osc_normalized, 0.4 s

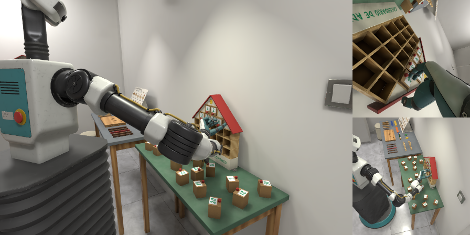R 506 -527 238, 70 -66 28, 69 72 -1, 53, tips 15 13 125, 24 81 125, 6 81 125, -10 41 65, -22 40 58. Base. Camera -443 -651 506, 91 34 -24, 34 -94 -2

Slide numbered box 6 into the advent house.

[0.026, -0.023, 0.006, 0.000, 0.000, 0.000, -0.11, 0.000, 0.000, 0.000, 0.000, 0.000, 0.000, 0.000, 0.000, 0.000, 0.000, 0.000, 0.000, 0.002, -0.007, 0.010, 0.000, 0.000, 0.000]
